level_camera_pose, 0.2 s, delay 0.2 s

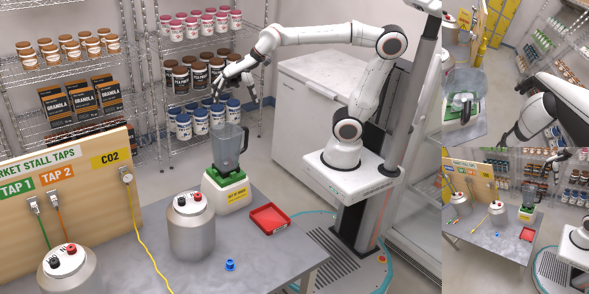R 58 718 1415, 0 100 0, -99 0 12, 136, tips 21 -16 175, 34 148 177, 9 149 178, -14 57 95, -30 55 85. Base. Camera 1120, 0 56 83, 100 0 0
R515679604500600500401500512136t500500500i500500500m500500500r500500500l500500500 B500500500

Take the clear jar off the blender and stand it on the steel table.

R513680595500600500406500535136l501500501
